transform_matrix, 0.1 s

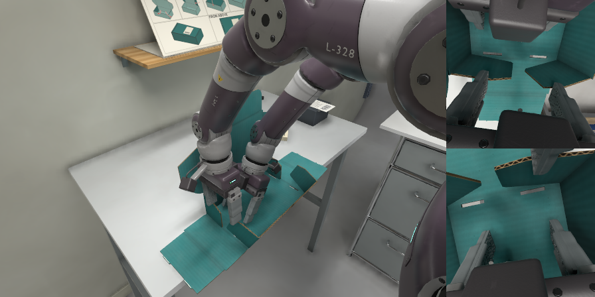R 495 71 919, -1 43 -90, 100 2 0, 72. L 477 140 993, -12 -1 -99, -99 3 12, 80. Base. Camera 160 417 1466, 61 -54 -58, -67 -74 -2
right matrix: -0.018 1.000 -0.007 0.495 0.902 0.019 0.431 0.071 0.431 0.002 -0.902 0.919; gripper: 0.072
left matrix: -0.033 -0.993 -0.115 0.477 -0.999 0.034 -0.006 0.140 0.009 0.115 -0.993 0.993; gripper: 0.080
base: 0.000 0.000 0.000

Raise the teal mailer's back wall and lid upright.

right matrix: -0.016 1.000 -0.007 0.492 0.905 0.018 0.424 0.070 0.424 0.001 -0.906 0.909
left matrix: -0.051 -0.997 -0.063 0.478 -0.999 0.051 -0.001 0.140 0.005 0.063 -0.998 0.984; gripper: 0.066
